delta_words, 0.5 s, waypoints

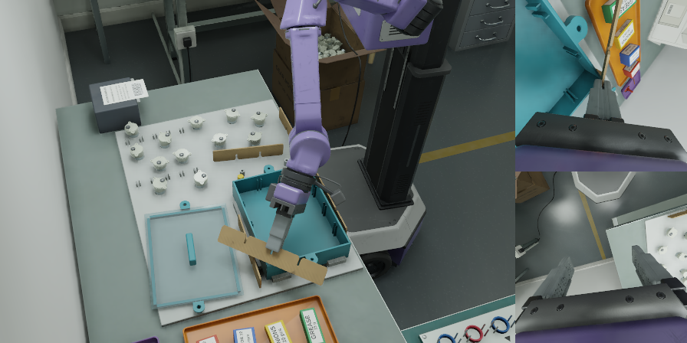R 32 762 1395, 0 100 0, 20 0 -98, 94. L 45 943 681, -31 71 -63, -32 -71 -63, 2. Base. Camera 1036, 1 73 68, 100 -1 0

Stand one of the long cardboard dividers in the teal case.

R right 0 L right 2 up 28 away 24 tipaway 9 cw 11 tipright 9 close 2 B500500500
